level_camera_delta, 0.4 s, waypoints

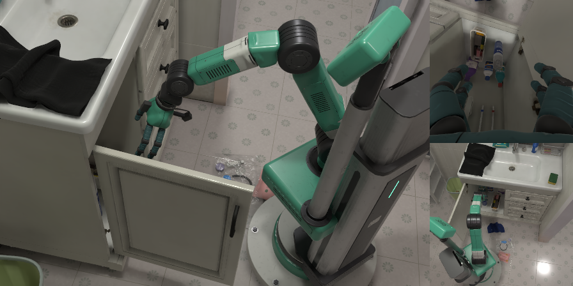R -138 1171 936, -41 91 -4, 10 0 -99, 115, tips 19 -65 147, 18 66 147, -18 65 146, -18 -66 147. Camera 1761, 4 79 62, 100 -6 0

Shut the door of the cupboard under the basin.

R558379428503476482501t500500500i500501500m500500500r500499499
